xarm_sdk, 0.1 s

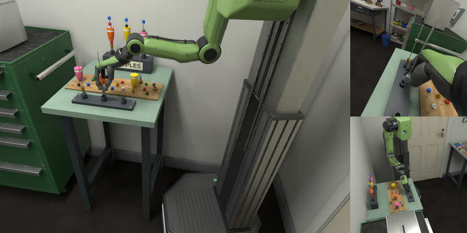R 510 -184 70, 17 23 -96, 91 -41 7, 6, tips 15 36 125, 24 57 126, 6 58 125, -10 40 64. Base. Camera 360 676 548, -14 -80 -59, -99 13 7
arm.set_servo_cartesian([510.4, -183.7, 70.1, 175.9, -16.1, 66.9])
arm.set_gripper_position(54)
arm.move_thumb(14.9, 36.3, 124.7)
arm.move_index(23.8, 56.6, 125.7)
arm.move_middle(6.2, 58.2, 125.1)
arm.move_ring(-10.1, 40.3, 63.7)
base.move(0.0, 0.0, 0.0)

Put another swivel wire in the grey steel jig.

arm.set_servo_cartesian([511.7, -180.9, 67.0, 175.3, -16.5, 67.6])
arm.set_gripper_position(33)
arm.move_thumb(15.0, 37.7, 124.3)
arm.move_index(23.6, 55.9, 125.5)
arm.move_middle(6.1, 57.2, 125.3)
arm.move_ring(-10.2, 40.3, 63.6)
